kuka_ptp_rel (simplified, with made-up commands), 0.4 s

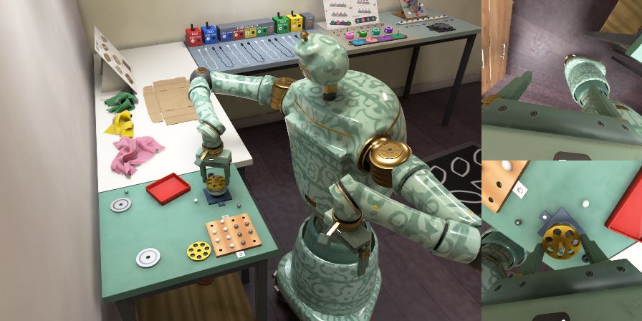R joints 112 52 -102 128 121 -99 60, 420 -200 68, 0 0 -100, 72 -69 0, 71. L joints 87 84 -58 144 151 -128 107, 313 320 136, -9 0 -100, 0 -100 0, 110. Torso joints 213. Base. Camera 843 780 924, -38 -71 -59, -87 50 -4

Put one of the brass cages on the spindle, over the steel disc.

R: PTP_REL {A1 -2.40, A2 -0.17, A3 -0.54, A4 -0.34, A5 -3.23, A6 1.39, A7 -0.45}
R: GRIP(61.1)
